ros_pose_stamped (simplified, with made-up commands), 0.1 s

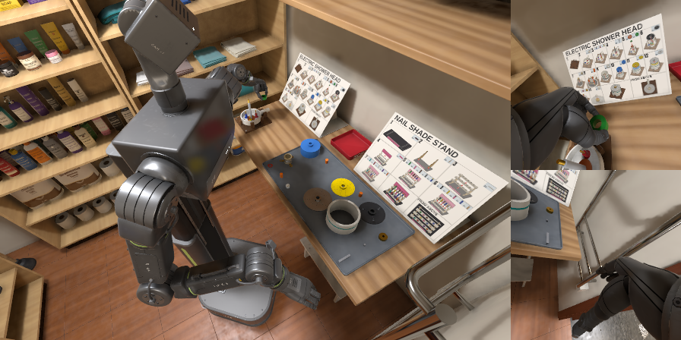R 380 -199 138, 0 0 -100, 100 0 0, 81, tips 13 -10 103, 18 89 104, 3 90 105, -11 90 102, -24 88 86. L 59 646 213, 29 -12 -95, -37 -93 0, 15, tips 13 -21 104, 13 -59 105, 5 -38 53, -8 -36 47, -19 -35 43. Base. Camera 399 -407 925, -26 60 -75, 96 27 -11
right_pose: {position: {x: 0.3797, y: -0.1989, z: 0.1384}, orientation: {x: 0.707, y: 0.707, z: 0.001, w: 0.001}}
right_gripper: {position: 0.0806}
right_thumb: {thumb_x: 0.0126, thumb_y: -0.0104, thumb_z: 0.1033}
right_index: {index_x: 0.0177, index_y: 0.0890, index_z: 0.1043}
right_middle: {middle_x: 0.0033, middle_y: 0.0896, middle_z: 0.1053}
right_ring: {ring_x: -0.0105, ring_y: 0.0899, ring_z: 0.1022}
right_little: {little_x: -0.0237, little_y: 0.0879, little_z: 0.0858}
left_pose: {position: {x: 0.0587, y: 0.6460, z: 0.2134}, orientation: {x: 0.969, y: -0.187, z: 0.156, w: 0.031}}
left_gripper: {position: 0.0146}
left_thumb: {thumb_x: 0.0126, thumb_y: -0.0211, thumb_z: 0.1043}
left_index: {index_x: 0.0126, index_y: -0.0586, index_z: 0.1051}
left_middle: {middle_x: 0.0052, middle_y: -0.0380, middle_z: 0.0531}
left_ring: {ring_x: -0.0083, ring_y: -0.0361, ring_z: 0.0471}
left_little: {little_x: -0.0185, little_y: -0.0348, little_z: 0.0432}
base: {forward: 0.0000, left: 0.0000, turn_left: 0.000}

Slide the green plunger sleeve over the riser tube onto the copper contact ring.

right_pose: {position: {x: 0.3798, y: -0.1988, z: 0.1386}, orientation: {x: 0.707, y: 0.707, z: 0.000, w: 0.001}}
right_thumb: {thumb_x: 0.0125, thumb_y: -0.0103, thumb_z: 0.1033}
left_pose: {position: {x: -0.0156, y: 0.6797, z: 0.1997}, orientation: {x: 0.976, y: -0.154, z: 0.155, w: 0.022}}
left_gripper: {position: 0.0004}
left_thumb: {thumb_x: 0.0134, thumb_y: -0.0298, thumb_z: 0.1024}
left_index: {index_x: 0.0136, index_y: -0.0499, index_z: 0.1031}
left_middle: {middle_x: 0.0052, middle_y: -0.0380, middle_z: 0.0530}
left_ring: {ring_x: -0.0084, ring_y: -0.0362, ring_z: 0.0468}
left_little: {little_x: -0.0183, little_y: -0.0349, little_z: 0.0433}
base: {forward: 0.0001, left: -0.0002, turn_left: 0.000}
